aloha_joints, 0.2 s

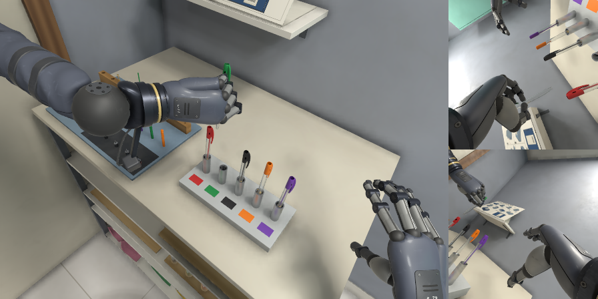R joints 11 61 -39 94 26 38 30, 541 -253 181, 67 61 -43, 32 28 90, 96, tips 15 -12 123, 21 106 124, 4 106 125, -13 107 122, -28 104 102. L joints 62 40 -90 124 -20 -61 9, 561 57 259, 95 23 -22, -24 97 -6, 0, tips 19 -36 107, 20 -53 108, 6 -44 65, -10 -42 57, -22 -42 52. Torso joints 816. Base. Camera 214 -182 553, 58 38 -72, 61 -79 8
[1.090, 0.697, -1.568, 2.161, -0.349, -1.056, 0.163, 0.00, 0.019, -0.036, 0.107, 0.020, -0.053, 0.108, 0.006, -0.044, 0.065, -0.010, -0.042, 0.057, -0.022, -0.042, 0.052, 0.195, 1.066, -0.686, 1.637, 0.457, 0.663, 0.522, 1.00, 0.015, -0.012, 0.123, 0.021, 0.106, 0.124, 0.004, 0.106, 0.125, -0.013, 0.107, 0.122, -0.028, 0.104, 0.102, 0.816, 0.000, 0.000, 0.000]

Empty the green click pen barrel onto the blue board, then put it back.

[1.088, 0.706, -1.585, 2.155, -0.393, -0.995, 0.155, 0.00, 0.019, -0.040, 0.105, 0.020, -0.049, 0.106, 0.006, -0.044, 0.065, -0.011, -0.042, 0.057, -0.021, -0.042, 0.052, 0.195, 1.067, -0.686, 1.638, 0.458, 0.662, 0.521, 1.00, 0.015, -0.012, 0.123, 0.021, 0.106, 0.124, 0.004, 0.106, 0.125, -0.013, 0.107, 0.122, -0.028, 0.104, 0.102, 0.816, 0.000, 0.000, 0.000]
